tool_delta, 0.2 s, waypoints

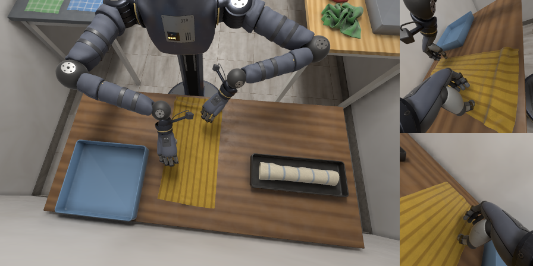R -132 799 169, 2 99 -15, 11 -15 -98, 38, tips 15 20 125, 21 73 125, 4 73 125, -13 74 121, -28 76 109. L 25 809 376, 0 100 0, 81 0 58, 34, tips 15 -23 124, 21 -71 125, 4 -72 125, -12 -74 122, -28 -76 110. Base. Camera 877, -3 95 32, 100 3 0

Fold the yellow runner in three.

R500462501502500500499t500501500i500500500m500500500r500500500l500500500 L483496504500500482504t500502500i500498500m500499500r500500500l500500500 B500500500
